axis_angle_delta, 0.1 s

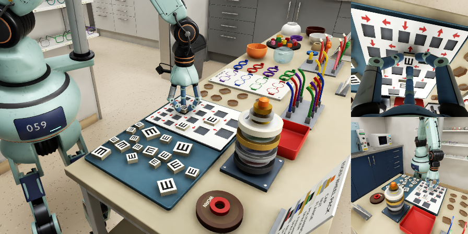R 262 415 35, 0 0 -100, 3 100 0, 28, tips 0 -23 146, 20 11 146, -17 10 146. Base. Camera 905 -59 485, -70 48 -52, 57 82 -2

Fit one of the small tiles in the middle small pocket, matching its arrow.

position: 0.0 0.0 -0.5; rotation: 0.00 0.00 -1.00 1.5; gripper: 1.2; thumb: 0.0 0.5 -0.2; index: -0.6 -0.5 -0.3; middle: 0.3 -0.2 -0.1
base: 0.0 0.0 0.0
